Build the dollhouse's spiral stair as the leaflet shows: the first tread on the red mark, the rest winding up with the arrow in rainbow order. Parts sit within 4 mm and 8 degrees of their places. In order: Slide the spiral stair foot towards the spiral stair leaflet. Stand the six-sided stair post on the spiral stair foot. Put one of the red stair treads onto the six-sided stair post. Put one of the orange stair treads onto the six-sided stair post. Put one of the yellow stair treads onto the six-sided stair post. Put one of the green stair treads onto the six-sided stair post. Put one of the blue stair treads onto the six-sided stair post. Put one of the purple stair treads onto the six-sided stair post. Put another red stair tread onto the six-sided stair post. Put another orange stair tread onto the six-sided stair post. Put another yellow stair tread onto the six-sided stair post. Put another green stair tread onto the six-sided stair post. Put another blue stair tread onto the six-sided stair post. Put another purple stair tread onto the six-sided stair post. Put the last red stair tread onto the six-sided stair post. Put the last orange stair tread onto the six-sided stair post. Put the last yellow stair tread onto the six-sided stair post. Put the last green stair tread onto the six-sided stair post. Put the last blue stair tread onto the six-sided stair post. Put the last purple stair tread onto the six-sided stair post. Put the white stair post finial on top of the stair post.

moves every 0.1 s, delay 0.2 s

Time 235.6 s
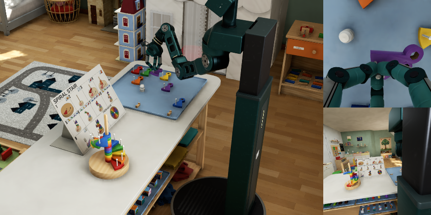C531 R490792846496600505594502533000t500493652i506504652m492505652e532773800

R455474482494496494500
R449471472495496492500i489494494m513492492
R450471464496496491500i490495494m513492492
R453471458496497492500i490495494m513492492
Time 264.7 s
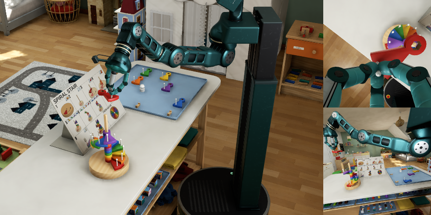C531 R453714638477597491527515595000t500493652i508505652m495503652e510702695

R502547498506499493500t502510495i484488488m513496493
R502538499504499495500t502510495i484488488m513496493
R502524499502500497500t502510495i484488488m513496493
R501511500501500499500t502511494i483487487m513496492
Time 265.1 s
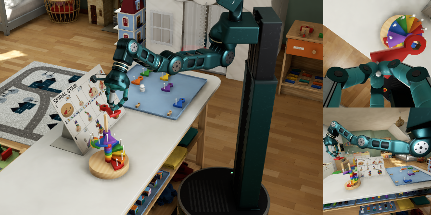C531 R454733637486599499528505596000t500493651i508505652m495503652e509711693

R501504500t502511494i483487487m513496492
Rt502511494i484488488m513496493
Rt502511494i484488488m513496493
R500500501t502511494i484488488m513496493
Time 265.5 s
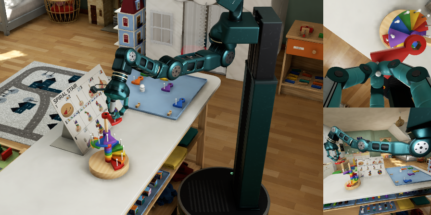C531 R454740637488599501528503596000t500493652i508505651m495503652e509715693

R499500506500500499500t502510494i484488488m513496493
R498501515499500498500t502510494i484488488m513496493
R496501522498499498500t502510494i484488488m513496493
R495501526498499499500t502510495i484488488m513496493
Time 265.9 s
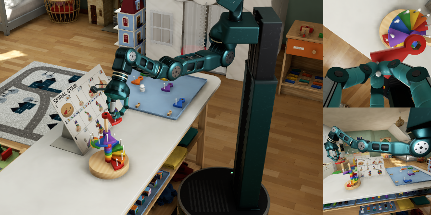C531 R454740638489599501527502596000t500493652i508505651m494503652e508716693

R497501523499499499500t502510495i484488488m513496493
R498502517t502510495i484487488m513496493
R499503510t502511494i483487487m513497493
R500505504t502511494i483487487m513497493
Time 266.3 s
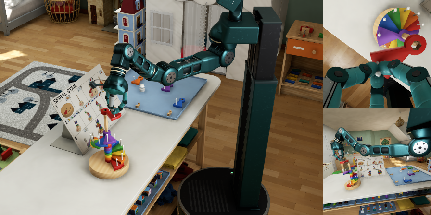C531 R453741648490600498526505596000t500493652i508505651m494503652e504725698

R500507501t502511494i484487488m513497493
R500508500t502510494i484488488m513497493
R500508500t502510494i484488488m513497493
R500508500t502510494i484487488m513497493
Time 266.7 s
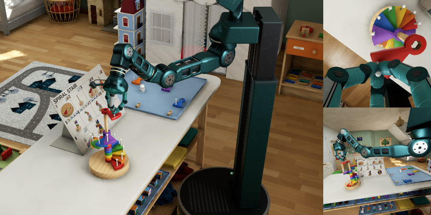C531 R453743650491600498526504596000t500493652i508505651m494503652e503728699

R500510500t502510495i484487488m513497493
R500511500t502510495i484487488m513497493
R500509500t502510495i484487488m513497493
Rt502511494i483487487m513497493
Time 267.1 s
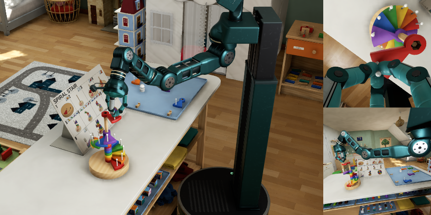C531 R453747650491600498526504596000t500493651i508505651m494503652e503732699

Rt502511494i483487487m513497493
Rt502510494i484487487m513497493
Rt502510494i484487488m513497493
Rt502510494i484488488m513497493
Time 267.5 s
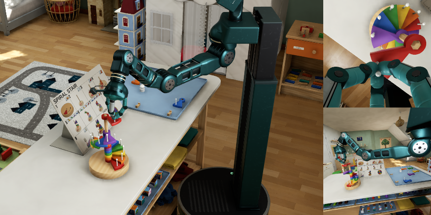C531 R453749650491600498526504596000t500493652i508505651m494503652e503734699

Rt502510494i484488488m513497493
Rt502510494i484488488m513497493
R500502500t502510495i484488488m513497493
R500506500500501500500t502510495i484488488m513497493
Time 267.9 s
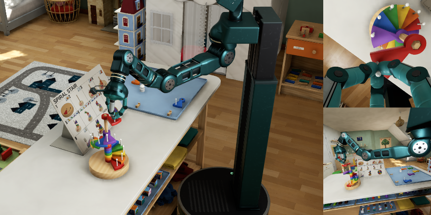C531 R453749650491600498526504596000t500493651i508505651m494503652e503734699

R499513500t502510495i484488488m513497493
R499520500501501501500t502511494i484487488m513497493
R499523500501502501500t502511494i484487488m513497493
R500523500t502511494i484487488m513497493
